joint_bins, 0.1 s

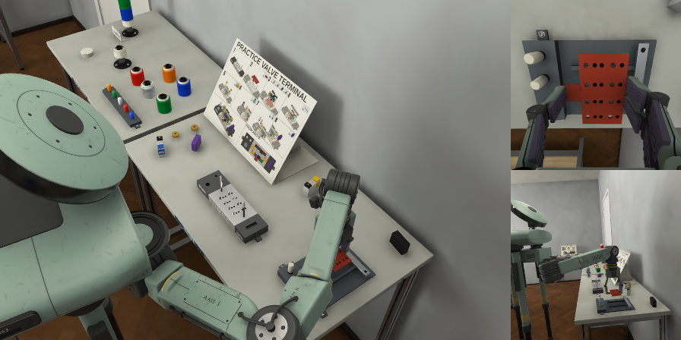R joints 70 102 -78 111 -75 97 -53, 663 -100 89, 0 0 -100, 99 11 0, 73. Torso joints 585. Base. Camera 152 -645 1115, 33 62 -71, 88 -47 1

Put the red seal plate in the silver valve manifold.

124 134 136 130 137 131 137 132 128 128 128 128
